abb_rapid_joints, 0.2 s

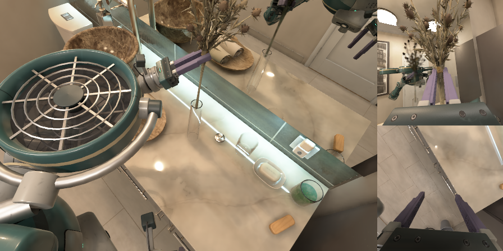R joints 87 12 -75 102 -91 95 -8, 290 28 221, 1 17 -99, 99 14 4, 80. L joints -8 40 47 118 -128 18 -4, 378 479 458, 88 21 42, 23 -97 0, 14. Torso joints 691. Camera 328 27 803, 3 54 -84, 100 2 4
T_ROB_R: MoveAbsJ [86.9,11.9,-74.9,102.1,-90.8,95.0,-8.3], vmax, fine, tool0;
T_ROB_R: g_MoveTo 80.0;
T_ROB_L: MoveAbsJ [-8.2,40.3,46.7,117.8,-127.5,17.8,-4.1], vmax, fine, tool0;
T_ROB_L: g_MoveTo 13.9;
Set_torso [690.5];

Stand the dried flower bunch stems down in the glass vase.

T_ROB_L: MoveAbsJ [-18.0,38.6,42.0,114.5,-123.3,2.6,-9.9], vmax, fine, tool0;
T_ROB_L: g_MoveTo 0.1;
